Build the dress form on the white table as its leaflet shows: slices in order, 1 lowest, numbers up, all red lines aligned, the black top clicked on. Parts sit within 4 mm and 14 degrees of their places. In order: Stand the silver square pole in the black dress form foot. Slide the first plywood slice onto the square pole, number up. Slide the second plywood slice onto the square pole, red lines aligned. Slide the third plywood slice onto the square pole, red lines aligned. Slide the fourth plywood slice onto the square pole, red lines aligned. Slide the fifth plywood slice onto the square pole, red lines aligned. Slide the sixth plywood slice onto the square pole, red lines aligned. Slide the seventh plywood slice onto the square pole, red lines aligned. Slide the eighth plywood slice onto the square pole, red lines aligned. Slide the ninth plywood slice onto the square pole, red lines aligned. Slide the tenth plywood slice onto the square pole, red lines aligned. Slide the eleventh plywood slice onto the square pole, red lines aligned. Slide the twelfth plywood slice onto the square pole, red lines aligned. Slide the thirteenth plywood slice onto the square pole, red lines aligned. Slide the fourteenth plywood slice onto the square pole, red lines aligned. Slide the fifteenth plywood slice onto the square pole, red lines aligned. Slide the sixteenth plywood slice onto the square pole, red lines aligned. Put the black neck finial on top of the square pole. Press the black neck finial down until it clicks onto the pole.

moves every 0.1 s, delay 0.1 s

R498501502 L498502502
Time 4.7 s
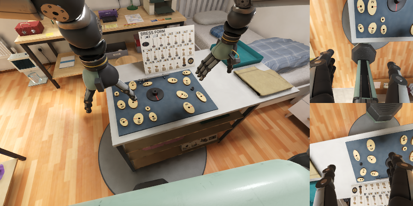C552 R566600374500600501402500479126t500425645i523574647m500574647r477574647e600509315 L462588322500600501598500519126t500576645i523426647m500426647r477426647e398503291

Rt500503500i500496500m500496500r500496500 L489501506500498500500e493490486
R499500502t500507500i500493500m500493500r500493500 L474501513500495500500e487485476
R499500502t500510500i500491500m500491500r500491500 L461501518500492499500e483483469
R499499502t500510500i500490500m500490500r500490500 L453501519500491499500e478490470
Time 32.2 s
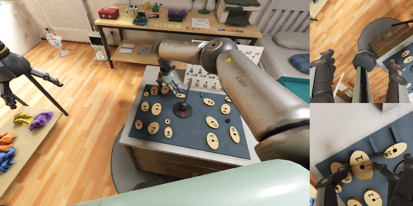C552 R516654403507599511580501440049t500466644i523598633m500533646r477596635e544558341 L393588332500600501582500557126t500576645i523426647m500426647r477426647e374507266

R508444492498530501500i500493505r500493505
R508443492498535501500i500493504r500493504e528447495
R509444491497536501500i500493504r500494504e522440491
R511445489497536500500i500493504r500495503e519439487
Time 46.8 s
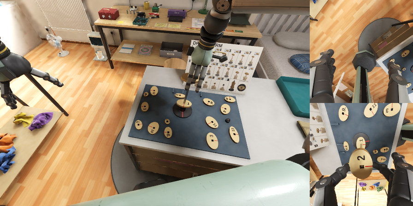C552 R541602369488599501483499401053t500463645i523580645m500534646r477579645e599517322 L393588332500600501582500557126t500576645i523426647m500426647r477426647e373508267

hold
R500502502
hold
hold
R500513502500499504500
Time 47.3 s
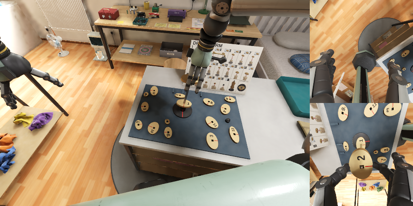C552 R541603369488599501483499401053t500463645i523580645m500534646r477579645e599518322 L393588332500600501582500557126t500576645i523426647m500426647r477426647e373507267

R501524502500499508500t500506499m500491499
R503528502501499512500i500501499m500492499r500501499
R503525502502498516500i500502499r500502498e546532475
R503524501502498518500t500505500i500503498m500492499r500504498
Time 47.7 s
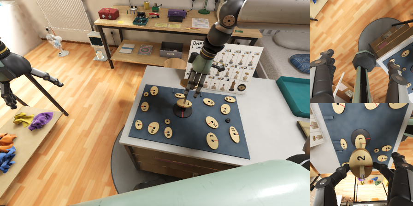C552 R541612369475597502485499401053t500463645i523580644m500534647r477579645e606524320 L393588332500600501582500557126t500576645i523426647m500426647r477426647e373508267

R503524501502499518500i500503498r500504498
R502525502502499518500i500503498m500493499r500503498
R502527502502499517500i500503498r500502499
R502536502502500511500t500505499r500502499
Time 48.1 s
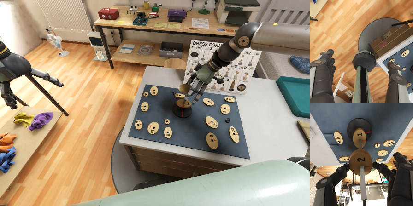C552 R542622369450586505488498401054t500463645i523583642m500534647r477583642e618538314 L393588332500600501582500557126t500576645i523426647m500426647r477426647e373508267

R501543502501500505500i500502499r500502499
R500546502e508520492
R500544502
R501535502
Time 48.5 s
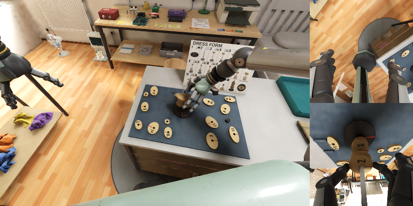C552 R542639369444582505488498401054t500463645i523586641m500534647r477585641e620548313 L393588332500600501582500557126t500576645i523426647m500426647r477426647e373508267

R501524501
R500512501
R500505501
hold
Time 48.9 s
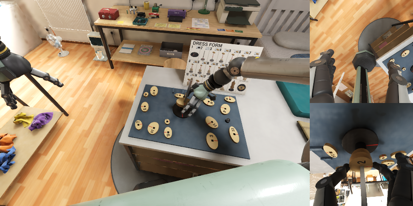C552 R542647369444583506488499401054t500463645i523586641m500534647r477585641e619552315 L393588332500600501582500557126t500576645i523426647m500426647r477426647e373508267

hold
R500503502
hold
hold
R500504501
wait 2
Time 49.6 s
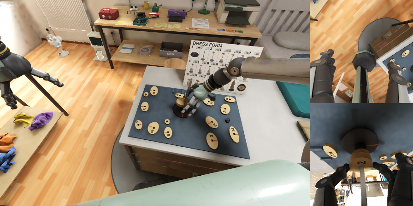C552 R542648369444582506488499401054t500463645i523586641m500534647r477585641e619552315 L393588332500600501582500557126t500576645i523426647m500426647r477426647e373508267

hold
R501503502t500502500m500497500
Rt500500501m500499500
Rt500499500m500501500
hold
Rt500499500m500501500
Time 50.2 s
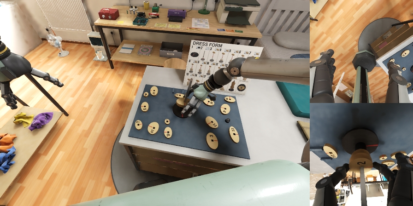C552 R543648369444583506488499401056t500462645i523586641m500536647r477585641e619553315 L393588332500600501582500557126t500576645i523426647m500426647r477426647e373508267

R503501501t500499500m500501500
R518495497501497498500t500495500i500501499m500505500r500501499
R534489492504492496500t500494500i500509495m500507500r500509495
R539489483509480491500i500511493r500511493e529494463
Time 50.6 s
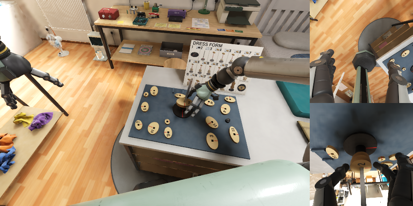C552 R550645367446584505493502400064t500458645i523588639m500540647r477588640e623551310 L393588332500600501582500557126t500576645i523426647m500426647r477426647e373508267

R536493474513468486500i500511492r500511492e524494466
R529498466514460484500t500499500i500508493r500509493
R520504462512458484500i500506495
R514509459510456484500i500504497r500504497
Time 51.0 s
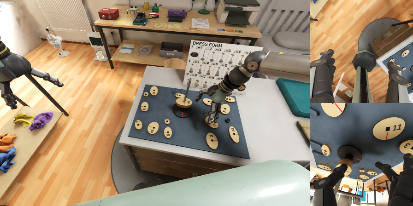C552 R563644353464593499547517413069t500456645i523600631m500543647r477601630e628549303 L393588332500600501582500557126t500576645i523426647m500426647r477426647e373508267

R511510458508455485500
R511512457505455486500
R511513457503456487500
R511517457500460489500
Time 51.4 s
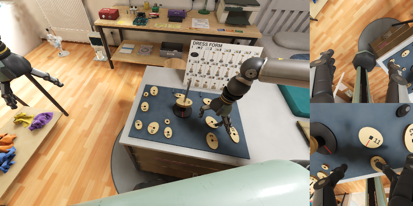C552 R569648333487599493593509463069t500456645i523602629m500543647r477602629e628549302 L393588332500600501582500557126t500576645i523426647m500426647r477426647e373508267

R510520459499468491500
R507521470498481495500
R504519482499493498500
R502512493
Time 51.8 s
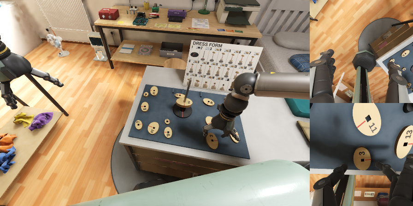C552 R572655321499599490600501494069t500456645i523602629m500543647r477602629e628551303 L393588332500600501582500557126t500576645i523426647m500426647r477426647e373508267

hold
hold
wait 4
R500501501
hold
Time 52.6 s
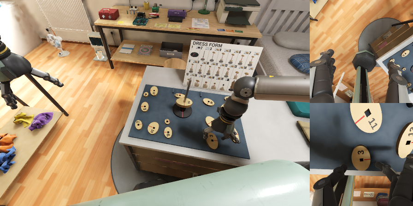C552 R573657319499599490600501494069t500456645i523602629m500543647r477602629e628552302 L393588332500600501582500557126t500576645i523426647m500426647r477426647e373508267

hold
hold
R500510501t500503500m500497500
R500517501t500505500m500495500e507510489 Le492499481
R500518502e506512488
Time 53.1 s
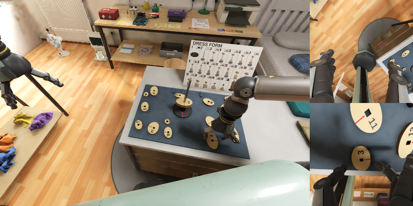C552 R573659319499599490600501494067t500457645i523602629m500542647r477602629e628553303 L393588332500600501582500557126t500576645i523426647m500426647r477426647e373508267

R500515502t500505500m500495500e508509487
R500511501t500505500m500495500
R500507501t500505500m500495500
R499504502t500505500m500495500
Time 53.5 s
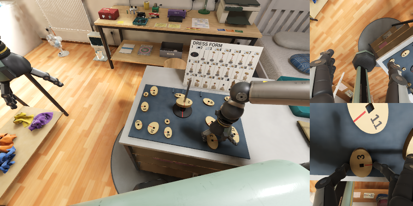C552 R573664319499599490600501493056t500462645i523602629m500536647r477602629e627556304 L393588332500600501582500557126t500576645i523426647m500426647r477426647e373507267

Rt500501500m500499500
Rt500503499i500499501m500494499r500499500
R500499502t500506499i500496504m500488498r500496503
R498484505500501500500i500494505r500493506
